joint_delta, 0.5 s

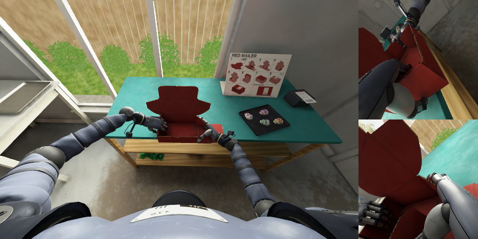R joints 3 16 -9 78 111 -47 -16, 509 -92 848, 0 100 -10, 100 0 2, 96, tips 15 -36 106, 22 130 107, 4 130 108, -13 131 104, -28 119 90. L joints 42 42 -62 86 -81 52 107, 499 116 829, 11 -18 -98, 2 98 -18, 32, tips 16 -29 123, 21 -75 125, 4 -75 125, -12 -75 121, -28 -74 109. Torso joints 745. Base. Head 0 53. Camera 119 0 1449, 61 0 -79, 0 -100 0

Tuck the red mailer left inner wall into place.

R511476510434539460486500t500501501i499501500m500500500r500500500l497500501 L543484453514405511605477t501486497i500512499m500509499r500502500l500506500 T499 B500500500
